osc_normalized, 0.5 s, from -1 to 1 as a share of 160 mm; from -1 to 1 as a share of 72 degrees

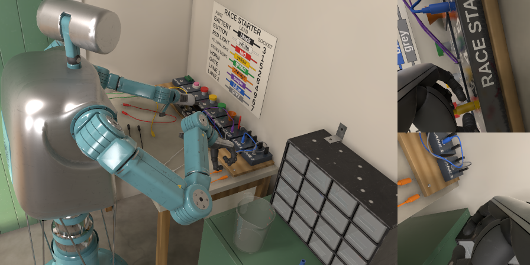R 502 -199 134, 7 -42 -91, 99 16 0, 12, tips 18 28 107, 17 66 108, 6 44 75. L 647 370 54, 44 71 -55, -87 49 -5, 12, tips 18 -28 107, 21 -66 109, 7 -44 68. Base. Camera -137 -1006 994, 44 69 -58, 87 -48 9

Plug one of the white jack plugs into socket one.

[0.000, 0.000, 0.000, 0.000, 0.000, 0.000, 0.76, 0.000, 0.000, 0.000, 0.000, 0.000, 0.000, 0.000, 0.000, 0.000, -0.037, -0.056, 0.076, 0.000, 0.000, 0.000, 0.75, 0.000, 0.000, 0.000, -0.008, 0.002, -0.006, 0.000, -0.005, 0.023, 0.000, 0.000, 0.000]
